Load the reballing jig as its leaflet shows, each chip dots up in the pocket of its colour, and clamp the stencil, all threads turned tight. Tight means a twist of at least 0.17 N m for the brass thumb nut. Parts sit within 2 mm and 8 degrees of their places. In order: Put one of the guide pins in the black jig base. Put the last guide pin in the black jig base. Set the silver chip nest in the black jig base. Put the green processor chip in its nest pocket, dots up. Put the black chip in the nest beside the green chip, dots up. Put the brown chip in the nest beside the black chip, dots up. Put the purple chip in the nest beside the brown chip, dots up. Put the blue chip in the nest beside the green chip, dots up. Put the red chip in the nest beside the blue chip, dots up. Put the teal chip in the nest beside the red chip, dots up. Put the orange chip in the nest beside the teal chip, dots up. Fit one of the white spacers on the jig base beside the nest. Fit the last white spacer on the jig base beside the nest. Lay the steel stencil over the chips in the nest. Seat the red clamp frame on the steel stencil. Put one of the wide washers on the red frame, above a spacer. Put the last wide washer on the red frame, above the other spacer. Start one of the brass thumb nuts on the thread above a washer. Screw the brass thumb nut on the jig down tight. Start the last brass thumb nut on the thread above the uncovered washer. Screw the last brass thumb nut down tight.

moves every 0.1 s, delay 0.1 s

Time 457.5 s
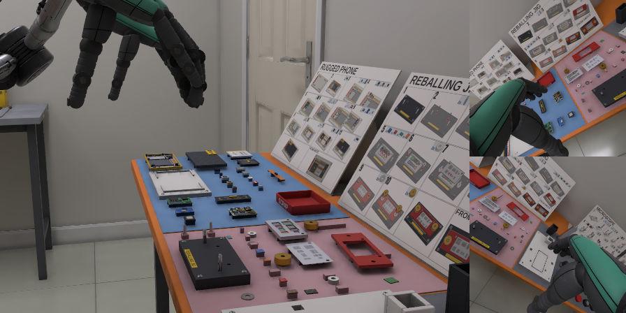C512 R472517396500600499597500525096t515488623i521606624m504606625r487607622l472604602e449498309 L463524481499600501403499476096t515512623i521394624m504394625r487393622l472396602e391511536

hold
B503500500
B509500500
B518500500
B525500500
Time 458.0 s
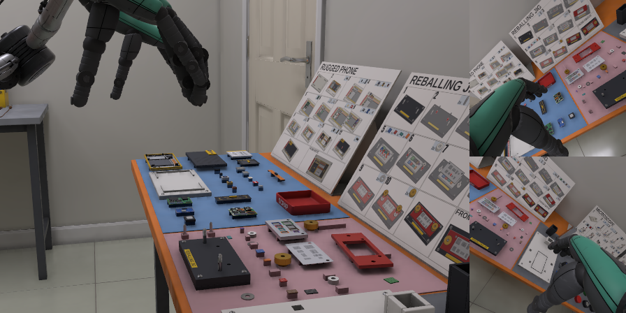C512 R474516396500600499597500525096t515488623i521606624m504606625r487607622l472604602e451498309 L465524481500600501403500476096t515512623i521394624m504394625r487393622l472396602e393511537

B530500500
B531500501
B530500501
B525500500
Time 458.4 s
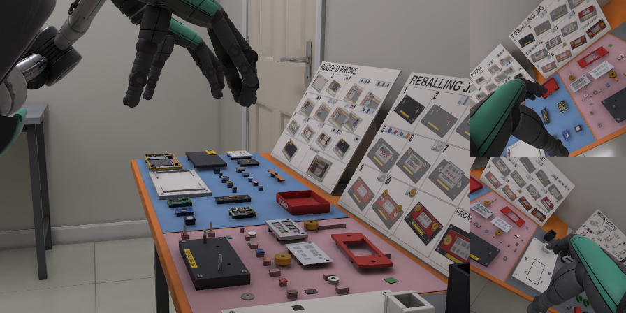C512 R487517399500600499597500525096t515488623i521606624m504606625r487607622l472604602e462498312 L478524485499600500403499476096t515512623i521394624m504394625r487393622l472396602e405511540

B518500500
hold
hold
hold
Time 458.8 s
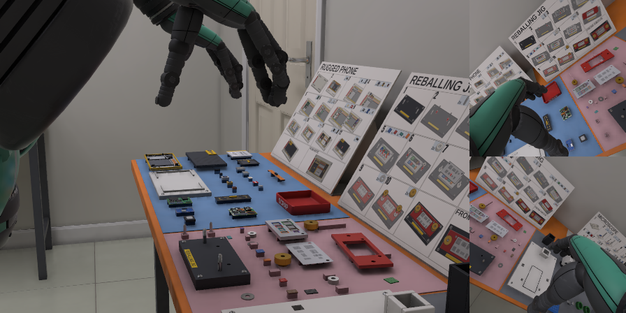C512 R494517401499600499597501525096t515488623i521606624m504606625r487607622l472604602e470498314 L484524486499600500403499476096t515512623i521394624m504394625r487393622l472396602e412511542

hold
hold
hold
hold
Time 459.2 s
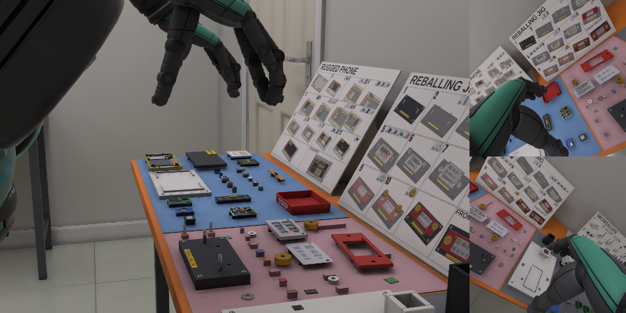C512 R493517401500600499597500525096t515488623i521606624m504606625r487607622l472604602e470498314 L484524486499600500403499476096t515512623i521394624m504394625r487393622l472396602e412511542

hold
hold
Ri498500500m500487500r500495501
Ri496500500m500461491r500472499l501485506
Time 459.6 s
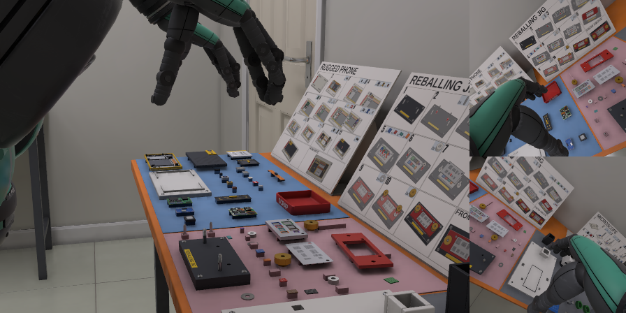C512 R493516401500600499597500525096t515488623i521606624m504606625r487607622l472604602e470498314 L484524486499600500403499476096t515512623i521394624m504394625r487393622l472396602e412511542

Ri495500500m501443468r501440477l505454502
Rm502453453r502441452l507436478
Ri498500500m502476459r504465447l506452454
Rm501494478r502491466l504479458
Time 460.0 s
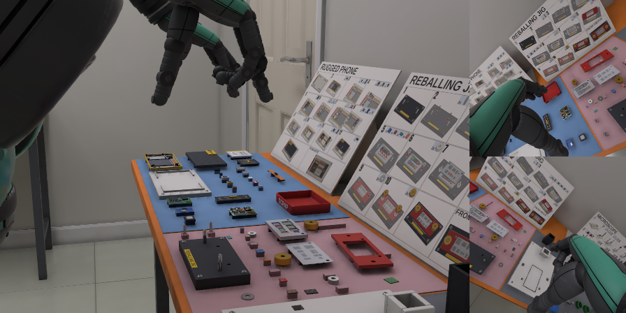C512 R493517401500600499597500525072t515488623i516604624m505546588r490543589l476547595e470498314 L484524486499600500403499476096t515512623i521394624m504394625r487393622l472396602e412511542

R500500500l501499479
Rl500501493
R500502504500499500500t500504501i499496501r500500499l501501496 L499503503500502499500
R500509512500498500500t500510501i499490501 L498509510499507498500
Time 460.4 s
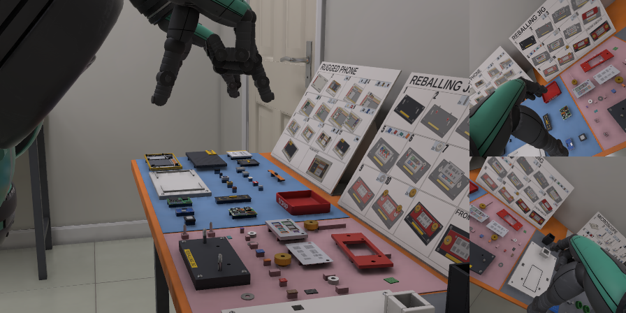C512 R493517401500600499597500525071t515488623i515605624m506544575r490540567l478539561e470498314 L484525486500600500403500477096t515512623i521394624m504394625r487393622l472396602e411511542

R500515521500496500500t500511501i500489501 L498516518498512496500
R501517527500495499500t500512500i500487497 L498520522497515495500
R501518528500495499500t500510495i500487489 L497521523497516495500
R501519527500495499500t500512488i501486483 L497521523497516496500
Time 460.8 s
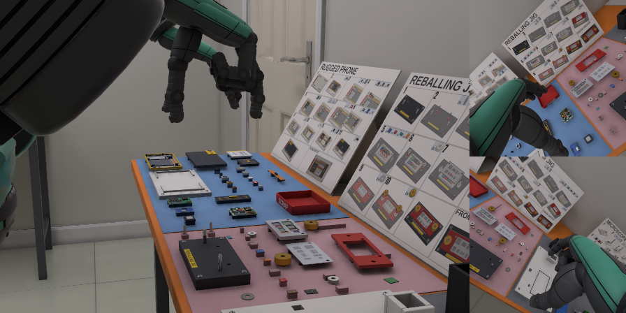C512 R493523410500600499595500531050t515501624i515590624m506544575r490540566l479539560e474497318 L483531493505600497400504495096t515512623i521394624m504394625r487393622l472396602e400518544

R500520527501495499500t500512483i501489486 L498521523496516496500
R500519527501495500500t501510486i502490492e511497518 L498521524496516496500
R499519527501495500500t501511492i501490498 L498522524496515496500
R498519527501495499500t501511498i501489500 L498522523496515496500
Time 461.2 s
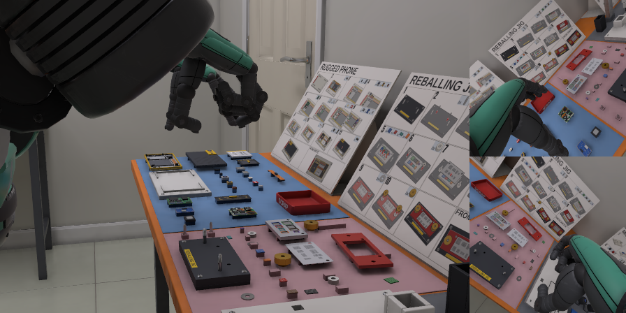C512 R493532422500600500593500538028t516516608i517574608m506544575r490540566l479539560e480496326 L483541503508599490402510518096t515512623i521394624m504394625r487393622l472396602e383525543

R497520527500495499500t501512499i501489500 L498522523496516496500
R496519527500495499500i501495500 L498522523495516497500
R495519527501495499500t501505500i501496500 L498524522495516497500
R494520526501495500500t500504500i500498500e509500522 L499525519496516497500
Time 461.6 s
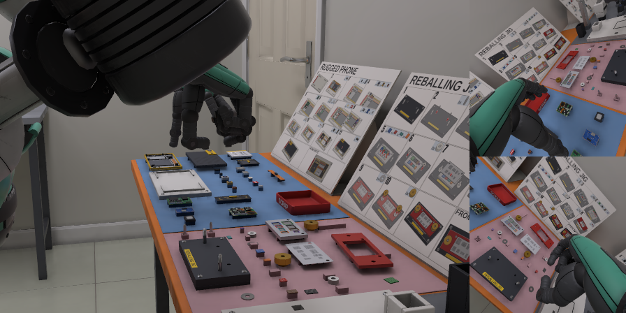C512 R492540434502600500589499545010t517529606i518563608m506544574r490540566l479539560e485496336 L482550512510597480410517540096t515512623i521394624m504394625r487393622l472396602e376527541

R493520525501495500500t500497499i501495498m500500499r500500499 L499525515496515498500
R492519525501495499500t500497500i500499500m500500499r500501500 L499524509496513499500
R492520525501495499500t500502500m501500500 L500520504497509499500
R491519526501495499500t500506498i500496498m500500499r500500499l500500499 L500511501499505500500
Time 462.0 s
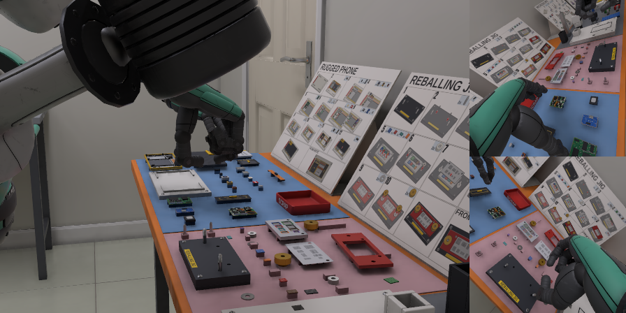C512 R489549445502600500586498552009t517528606i518560607m506544574r490540566l479539560e489497347 L482560517507596472420523556096t515512623i521394624m504394625r487393622l472396602e377527542

R490519525500495500500t500501500i500501500m500500501r500499500l500500501
R489520525500495500500t500501500r500499500l500500501e504502527
R490520525501495499500r500500501l500500501
R490519525501495499500
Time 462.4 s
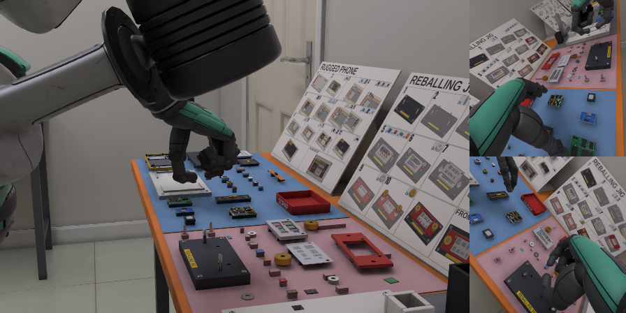C512 R485558456502600501582498558006t517531606i518561607m506544574r490540566l479539560e492499358 L482562517507595471422523558096t515512623i521394624m504394625r487393622l472396602e379527542

R490519524501495500500l500500499 L500499500
R491521524501495500500
R491522524501495499500
R491523522501495499500e500510524
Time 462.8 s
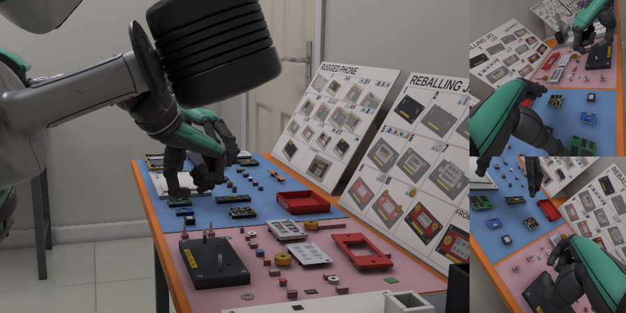C512 R481566467503600502577497564006t517532606i518562608m506544575r490540566l478539559e494502370 L482562517507596471422523558096t515512623i521394624m504394625r487393622l472396602e379527542

R492524518501495500500e500509518
R496524510501496500500
R498520503501497499500
R500511500
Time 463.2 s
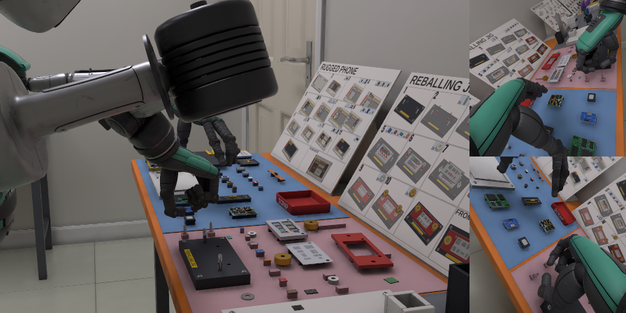C512 R478577473503600502573496569006t517532606i518562608m506544575r490540566l478539559e494507378 L482562517507596471422523558096t515512623i521394624m504394625r487393622l472396602e379527542

R500503500500499500500
hold
hold
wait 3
R501499500
